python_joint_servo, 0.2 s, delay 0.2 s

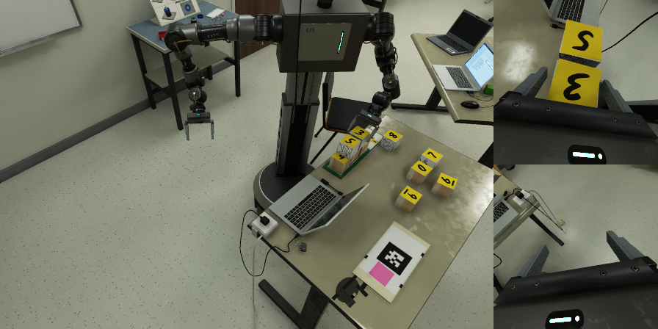R joints -55 88 -36 109 52 -9 -109, 273 -564 200, 77 4 -64, 5 -100 0, 110. L joints -46 27 10 126 -45 -17 -164, 226 252 155, 51 -54 -67, -73 -69 0, 102. Torso joints 922. Base. Camera 1428 -369 1259, -67 2 -74, 3 100 0
right.servo_j([-0.963, 1.535, -0.635, 1.902, 0.913, -0.159, -1.898])
right.gripper.move(0.110)
left.servo_j([-0.797, 0.469, 0.182, 2.195, -0.777, -0.302, -2.868])
left.gripper.move(0.102)
torso.move(0.922)
base.move(0.000, 0.000, 0.000)

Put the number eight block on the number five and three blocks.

right.servo_j([-0.967, 1.541, -0.638, 1.907, 0.921, -0.162, -1.898])
left.servo_j([-0.937, 0.607, 0.345, 2.377, -0.800, -0.242, -2.664])
torso.move(0.921)
